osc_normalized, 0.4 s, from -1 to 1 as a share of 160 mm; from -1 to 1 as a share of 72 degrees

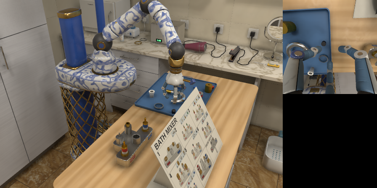R 535 -63 118, -1 0 -100, -51 -86 0, 51, tips 0 -33 147, 30 17 147, -29 17 146. Base. Camera 959 -1096 810, -44 74 -52, 86 50 -2

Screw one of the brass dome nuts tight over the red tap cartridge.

[0.199, 0.488, -0.085, 0.005, -0.003, 0.230, 0.27, 0.000, 0.000, 0.000, 0.000, 0.000, 0.000, 0.000, 0.000, 0.000, 0.000, 0.000, 0.000]
